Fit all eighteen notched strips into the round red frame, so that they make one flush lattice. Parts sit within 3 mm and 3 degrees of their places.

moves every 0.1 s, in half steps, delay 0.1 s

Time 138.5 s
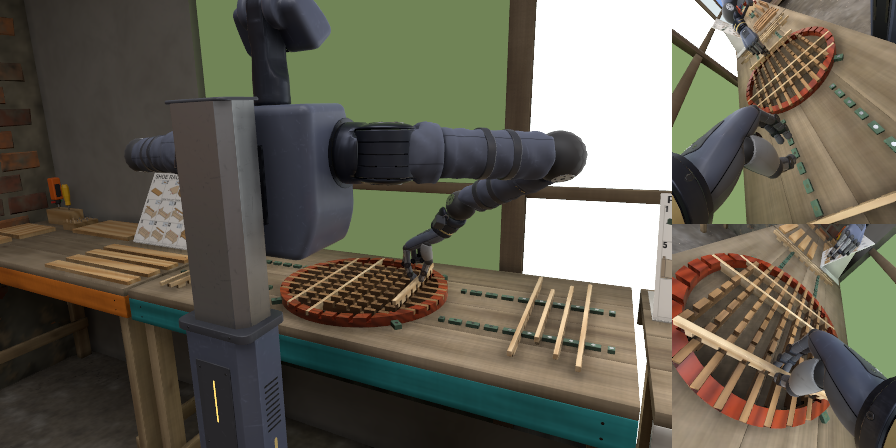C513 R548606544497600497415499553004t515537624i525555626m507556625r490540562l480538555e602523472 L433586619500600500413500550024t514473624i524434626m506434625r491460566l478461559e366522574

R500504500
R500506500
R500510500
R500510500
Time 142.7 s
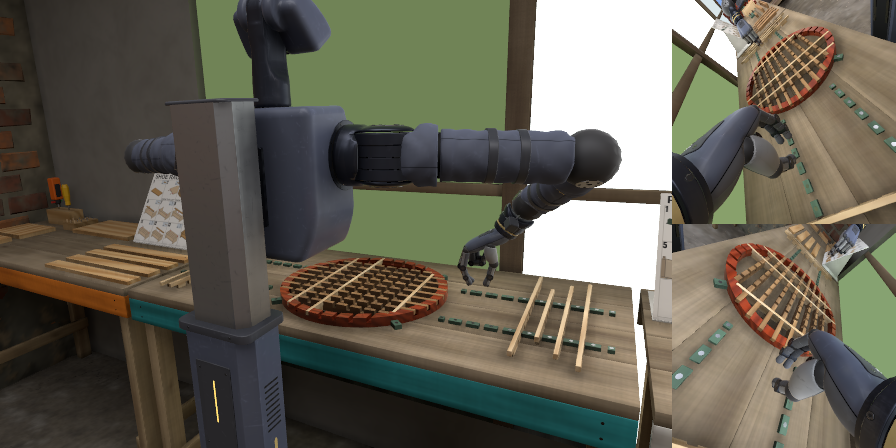C513 R588602523499600501413499550022t515528625i524566625m506565626r490540566l479539560e602521442 L433586619500600500413500550024t514473624i524434626m506434625r491460566l478461559e366523574

R591506449
R581510459
R551520474
R522530488e502502512
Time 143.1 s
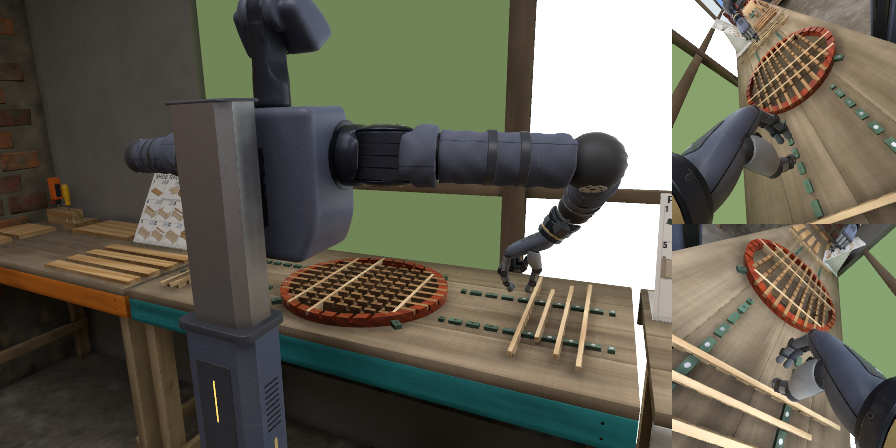C513 R608605512499600501413499550022t515528625i524566625m506565626r490540566l479539560e601523440 L433586619500600500413500550024t514473624i524434626m506434625r491460566l478461559e366523574

R508522497500498498500
hold
hold
hold
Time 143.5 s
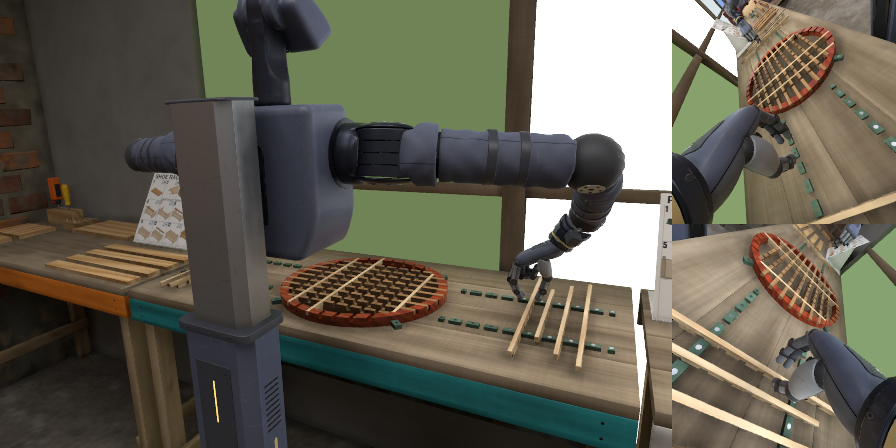C513 R609608512500600500413500549022t515528625i524566625m506565626r490540566l479539560e602523442 L433586619500600500413500550024t514473624i524434626m506434625r491460566l478461559e366522574

R498514498t500505500i500495500m500495500
R498526498t500506500m500494500
R500526498t500506500i500494500m500494500
R500518500t500506500i500494500m500494500
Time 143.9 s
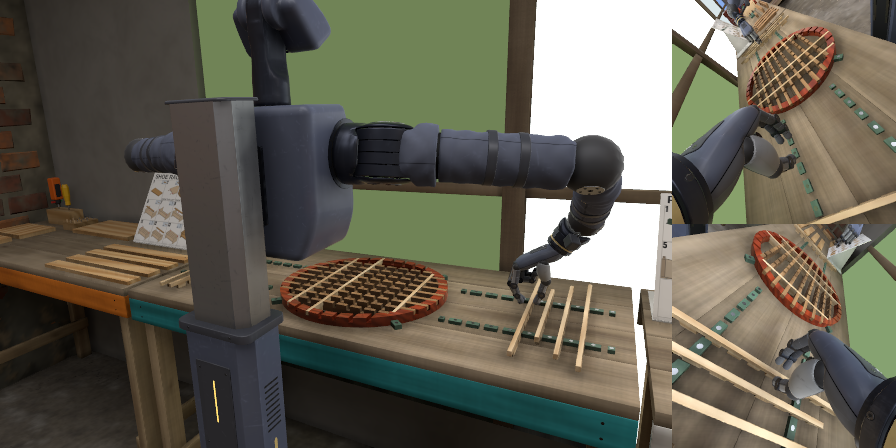C513 R609611512500600500413500549013t515533625i524561626m506561626r490540566l479539560e602524443 L433586619500600500413500550024t514473624i524434626m506434625r491460566l478461559e366522574

R500510500t500505500i500494500m500494500
Rt500506500i500494500m500494500
Rt500503499i499498499m500498499
R500500500t501509496i499496498m499496497r500500499l500500499
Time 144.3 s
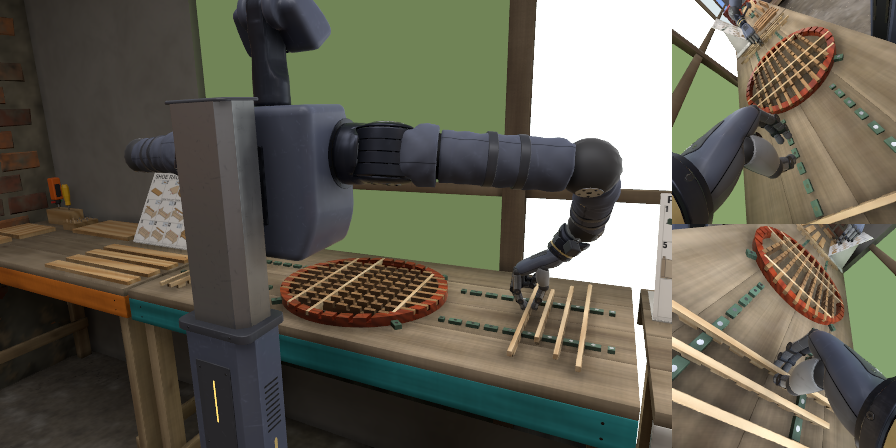C513 R609613512500600500413500549006t515535626i525556626m507556627r490540566l479539560e602525443 L433586619500600500413500550024t514473624i524434626m506434625r491460566l478461559e366522574

Rt502516494i498494497m499493496r500500497l500500497
Rt502520493i498492497m499491496l501500497
Rt502518494r500500497
Ri498491497r500500497l501501498
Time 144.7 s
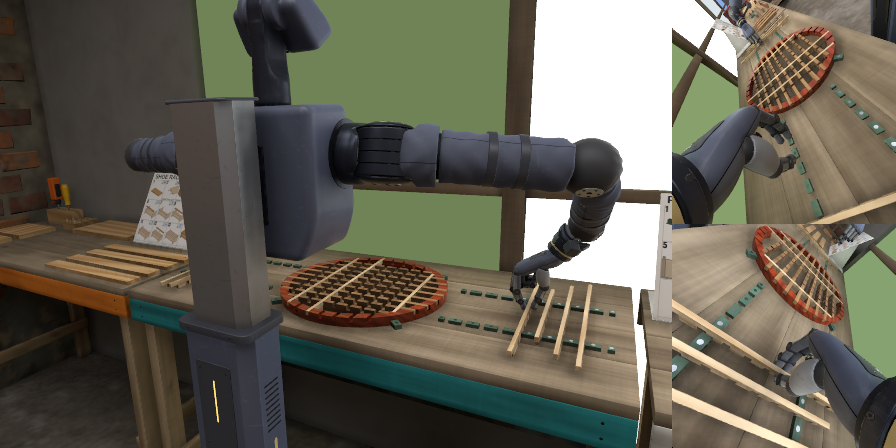C513 R609613512500600500413500549004t515537624i524556625m506556626r490540563l479539557e602525443 L433586619500600500413500550024t514473624i524434626m506434625r491460566l478461559e366522574

Rl501499498
hold
hold
hold
hold
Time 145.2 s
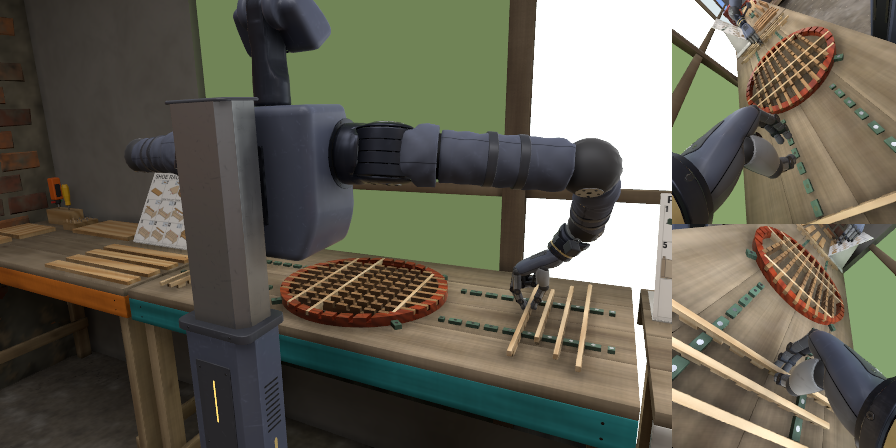C513 R609613512500600500413500549004t515537624i524556626m506556626r491540561l480538555e602525443 L433586619500600500413500550024t514473624i524434626m506434625r491460566l478461559e366522574

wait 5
R500472500
R494444503
R470434517
R440438532498500500500
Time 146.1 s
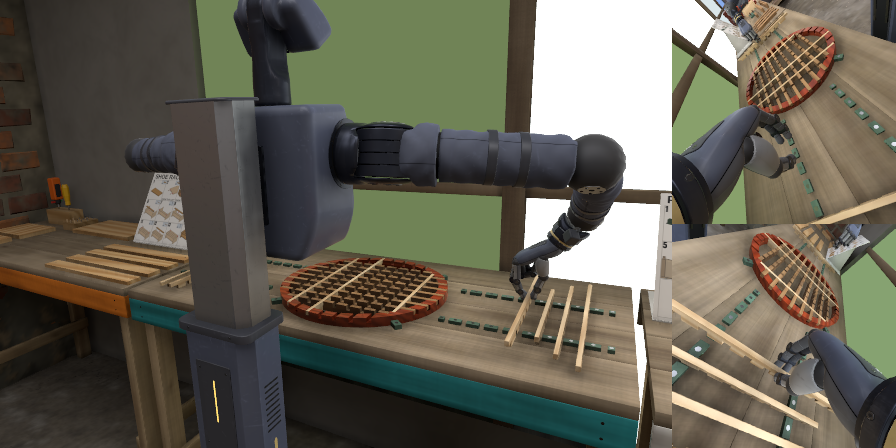C513 R606604513500600501413500549004t515537624i524556626m506556626r491540561l480538555e601522440 L433586619500600500413500550024t514473624i524434626m506434625r491460566l478461559e366522574

R414462548e503486506
R395488557e506492525
R388498562e508498539
R388500562e508502553
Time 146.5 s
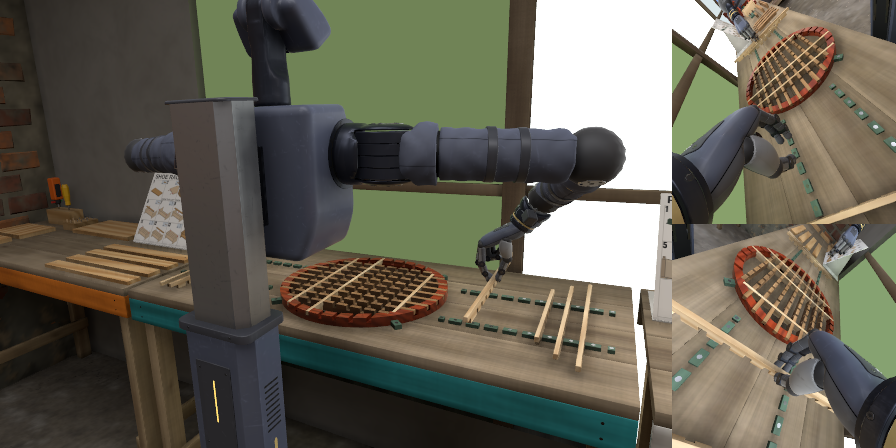C513 R581599527500600499413501549004t515537624i524556626m506556626r491540561l480538555e602520444 L433586619500600500413500550024t514473624i524434626m506434625r491460566l478461559e366522574

R390500560e508504562
R390500560500502502500e505500574
R390500560e502498581
R390498562500500502500e498498589
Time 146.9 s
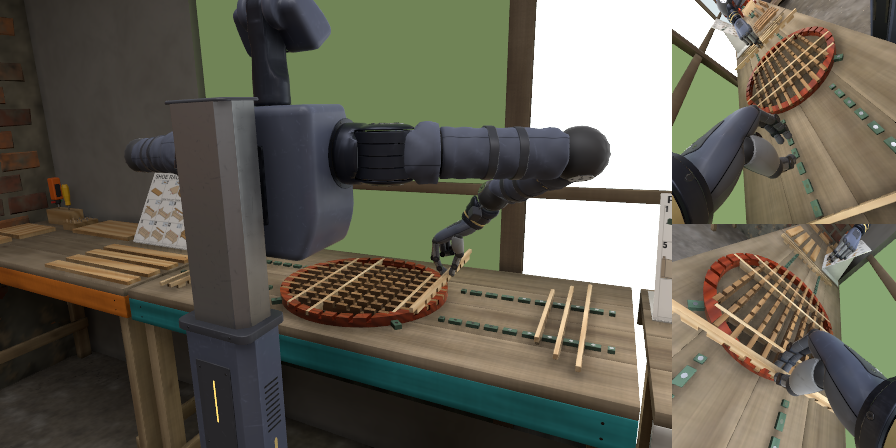C513 R557599540500600499413500549004t515537624i524556626m506556626r491540561l480538555e603520460 L433586619500600500413500550024t514473624i524434626m506434625r491460566l478461559e366522574

R388500560e491498599
R388498560e482496606
R390498560500500500500e471492614
R392500559e463488613
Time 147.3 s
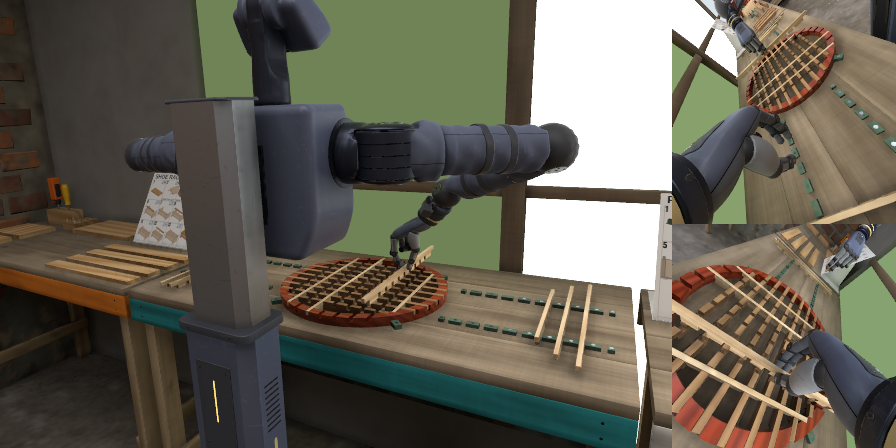C513 R532599554500600498413500549004t515537624i524556626m506556626r491540561l480538555e599519484 L433586619500600500413500550024t514473624i524434626m506434625r491460566l478461559e366522574

R397502556e458492606
R410508548e454498592
R442522531500502502500
R476534512
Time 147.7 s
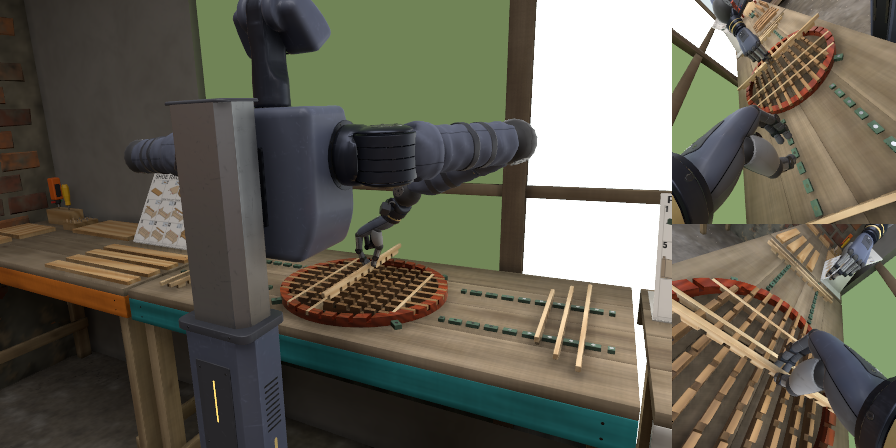C513 R516601562499600498413500549004t515537624i524556626m506556626r491540561l480538555e590519504 L433586619500600500413500550024t514473624i524434626m506434625r491460566l478461559e366522574

R496526501
hold
hold
R500500500
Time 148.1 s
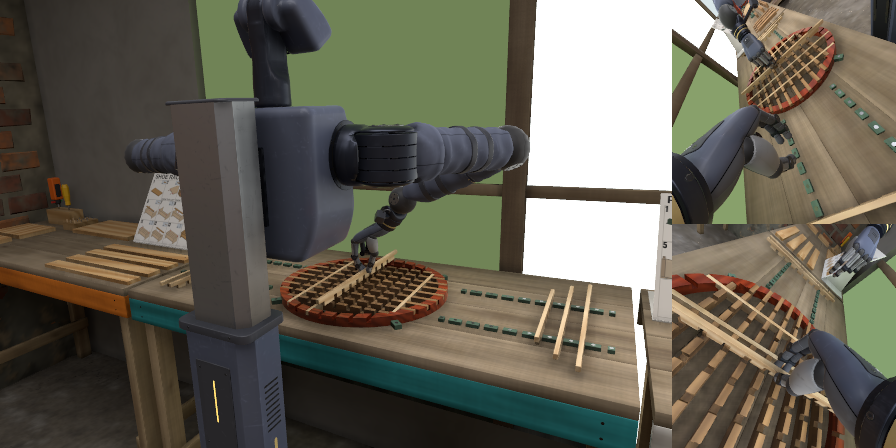C513 R515605563499600498413500550004t515537624i524556626m506556626r491540561l480538555e589521505 L433586619500600500413500550024t514473624i524434626m506434625r491460566l478461559e366522574

hold
R500502500500498500500
R500504500
R500506500
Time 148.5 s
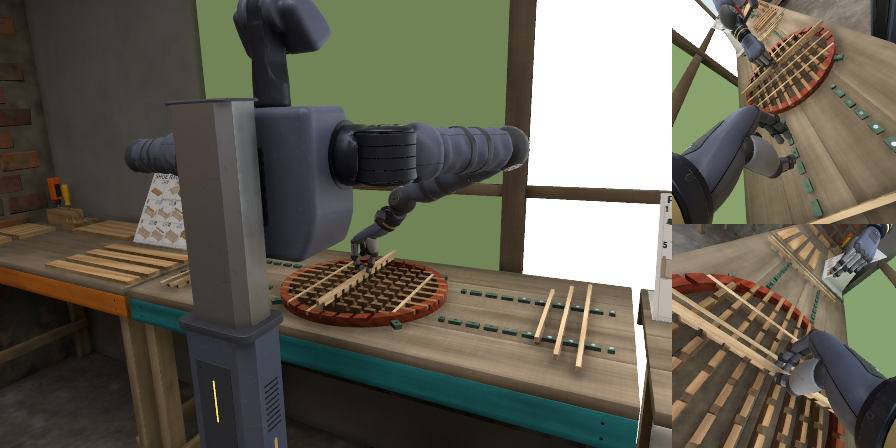C513 R515605563499600498413500549004t515537624i524556626m506556626r491540561l480538555e589521505 L433586619500600500413500550024t514473624i524434626m506434625r491460566l478461559e366522574

R500508500500498500500
R500508500
R500508500
R500508500
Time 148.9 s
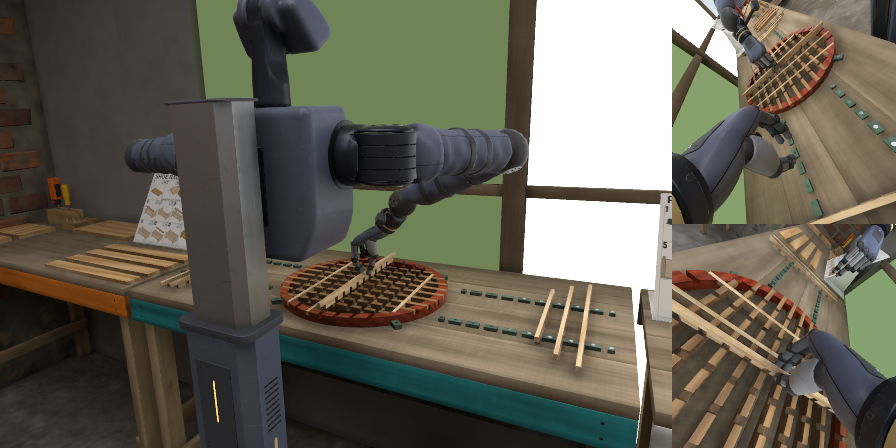C513 R515607563499600498412500548004t515537624i524556626m506556626r491540561l480538555e589523505 L433586619500600500413500550024t514473624i524434626m506434625r491460566l478461559e366522574

R500508498
R500508498
R500508500
R500508500
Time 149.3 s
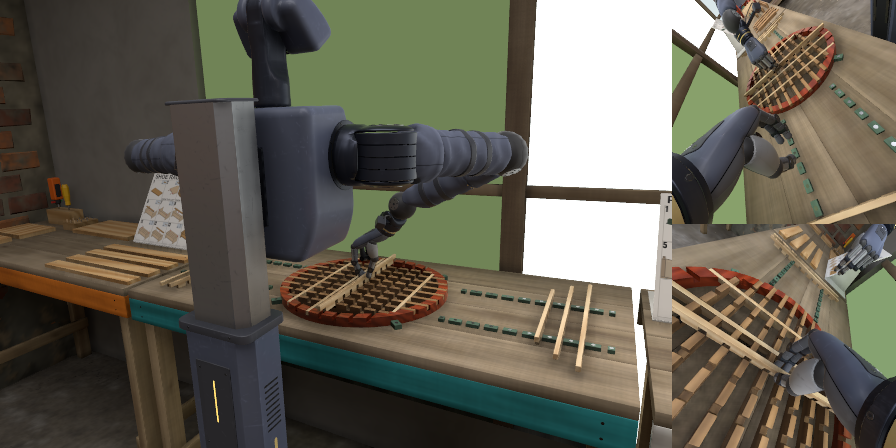C513 R515609563499600498412500548004t515537624i524556626m506556626r491540561l480538555e589524505 L433586619500600500413500550024t514473624i524434626m506434625r491460566l478461559e366522574

R500508500
R502508500
R500508500
R500504500
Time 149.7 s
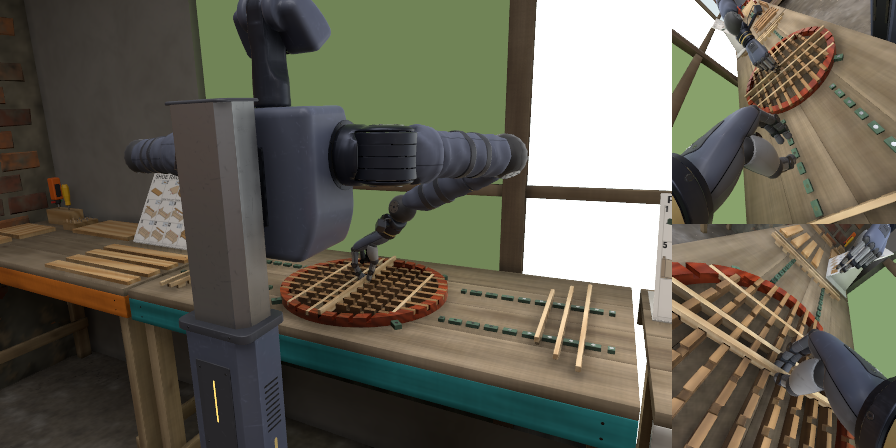C513 R515610563499600499412500548004t515537625i523556626m506556626r491540561l480538555e588525506 L433586619500600500413500550024t514473624i524434626m506434625r491460566l478461559e366522574

hold
hold
Rt501509497i499496498m500496498
R500502500t500501500i500501500m500499500
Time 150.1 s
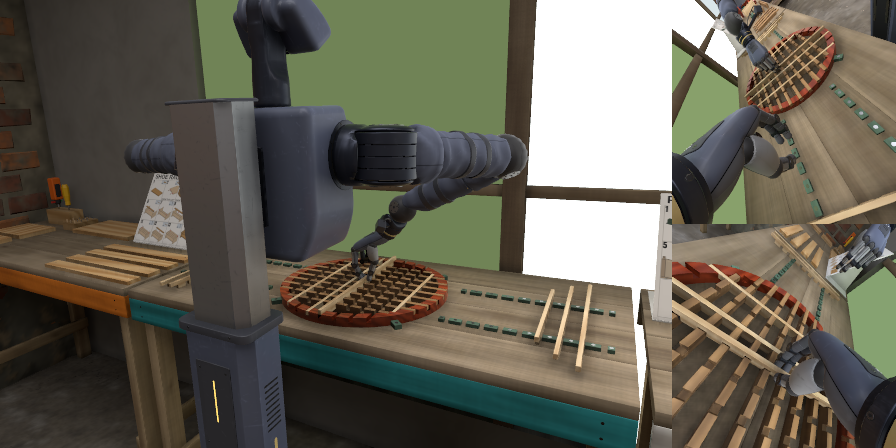C513 R515611563499600499412500548005t515536625i523556625m506556626r491540561l480538555e588525505 L433586619500600500413500550024t514473624i524434626m506434625r491460566l478461559e366522574

R500500500t500499500i500502500m500502500
R500498500t500498500i500503500m500503500
R502490498502502498500t500497500i500504500m500504500
R503484495504504497500t500493500i500507500m500508500r500500501l500500501
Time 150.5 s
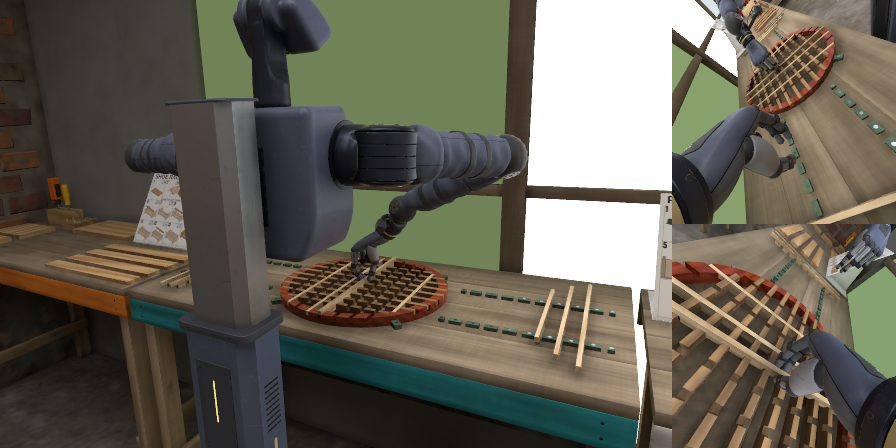C513 R515610563499600499413500549010t515534625i523559625m506559626r491540561l480538555e589524505 L433586619500600500413500550024t514473624i524434626m506434625r491460566l478461559e366523574

R511484492i500506500r500500503l500500503
R519488489r500501504e512486484
R517500491t500499499l500500503
R511512494r499500502
